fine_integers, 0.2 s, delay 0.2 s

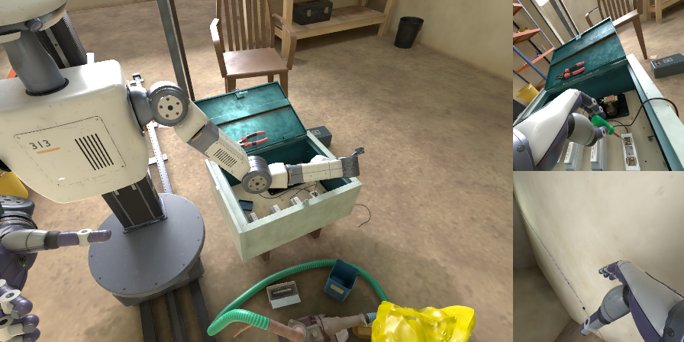R 498 53 923, 46 89 1, 80 -43 41, 96, tips 15 -12 123, 21 106 124, 4 106 125, -13 107 122, -28 104 102. L 97 736 397, -22 13 -97, 94 31 -17, 13, tips 15 -32 125, 23 -59 125, 6 -61 125, -10 -41 62, -21 -40 56. Base. Camera 702 199 1200, -65 27 -71, 41 91 -2
49817,5329,92271,-14046,-13241,-18494,9600,1496,-1203,12307,2111,10564,12424,395,10632,12533,-1254,10667,12163,-2812,10436,10223,9654,73572,39744,-17071,-23203,359,1257,1482,-3230,12466,2331,-5893,12516,597,-6081,12535,-956,-4064,6175,-2126,-3972,5589,0,0,0

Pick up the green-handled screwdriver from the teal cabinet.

49816,5324,92274,-14050,-13240,-18490,9600,1492,-1200,12307,2112,10562,12425,393,10631,12533,-1256,10666,12164,-2814,10435,10224,9569,73445,39689,-16482,-23375,113,42,1480,-3529,12430,2320,-5849,12503,673,-5794,12441,-959,-4063,6181,-2097,-3974,5596,-27,0,0
